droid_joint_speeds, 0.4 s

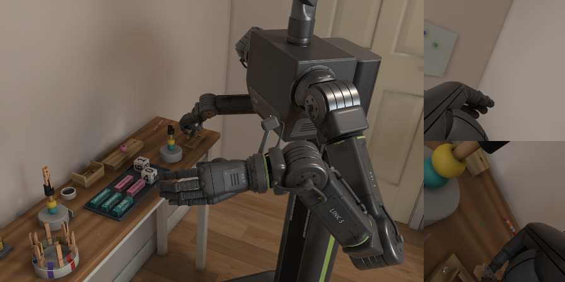R joints -46 12 30 126 -7 -63 31, 187 -482 46, -23 -25 -94, 73 -69 0, 0, tips 13 31 103, 13 48 104, 5 37 56, -8 34 51, -18 34 46. L joints -5 45 42 130 74 -61 62, 451 348 450, 54 -76 -37, -84 -51 -17, 81, tips 13 10 103, 18 -89 104, 3 -89 105, -11 -90 102, -24 -88 86. Torso joints 800. Base. Camera 614 921 853, -30 -81 -49, -95 32 5

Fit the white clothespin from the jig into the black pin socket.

[-0.22, 0.12, 0.45, 0.36, 0.95, -0.04, 0.05, 1.00, -0.003, -0.025, 0.009, -0.005, 0.026, 0.011, 0.000, 0.000, -0.004, 0.000, 0.002, -0.005, 0.000, 0.003, -0.004, 0.00, 0.00, 0.00, 0.00, 0.00, 0.00, 0.00, 0.00, 0.000, 0.000, 0.000, 0.000, 0.000, 0.000, 0.000, 0.000, 0.000, 0.000, 0.000, 0.000, 0.000, 0.000, 0.000, -0.001, 0.000, 0.000, 0.000]
